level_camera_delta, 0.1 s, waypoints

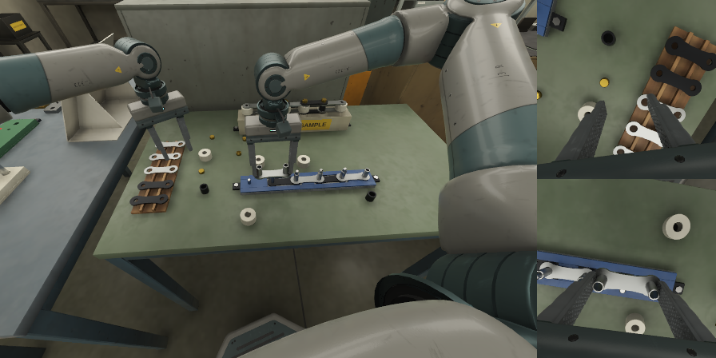R 13 433 413, 1 100 -1, -100 1 -9, 92. L -280 425 486, 0 100 0, -81 0 -59, 63. Camera 533, 0 75 66, 100 0 0

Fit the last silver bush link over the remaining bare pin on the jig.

R467504518501499502488 L501499499500500500500
